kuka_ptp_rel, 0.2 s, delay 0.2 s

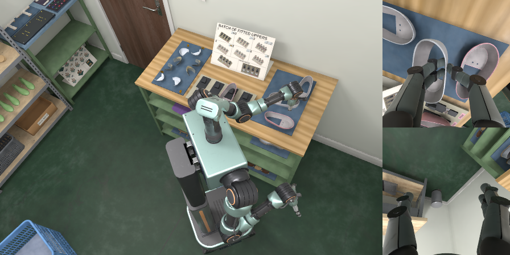R joints -21 9 140 7 -97 -67, 362 -254 165, 37 0 -93, 26 96 10, 126, tips 0 -75 146, 12 74 147, -12 74 147. L joints 36 2 64 -8 -92 54, 628 288 112, 12 16 -98, -56 -81 -20, 0, tips 0 7 144, 12 -7 146, -12 -7 146. Torso joints 876. Base. Camera -78 -557 1726, 5 50 -86, 94 -32 -14

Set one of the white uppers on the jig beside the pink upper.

R: PTP_REL {A1 0.01, A2 0.21, A3 -0.05, A4 0.17, A5 0.05, A6 0.17}
L: PTP_REL {A1 -4.37, A2 6.04, A3 6.77, A4 5.57, A5 -4.29, A6 8.24}
